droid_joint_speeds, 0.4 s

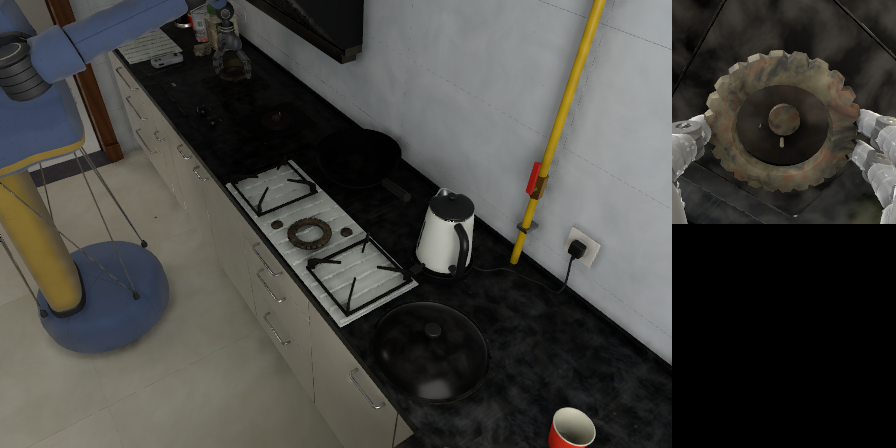R joints 102 -8 -115 67 -69 21 37, 833 234 69, 0 0 -100, -63 78 0, 122, tips 0 -74 177, 15 70 178, -15 71 179. Torso joints 662. Base. Camera 208 -1867 1114, 35 65 -68, 88 -48 -1

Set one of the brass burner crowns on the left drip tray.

[-0.07, -0.02, -0.03, -0.03, 0.03, -0.05, -0.01, 0.30, 0.000, 0.000, 0.000, 0.000, 0.000, 0.000, 0.000, 0.000, 0.000, 0.000, 0.000, 0.000, 0.000]
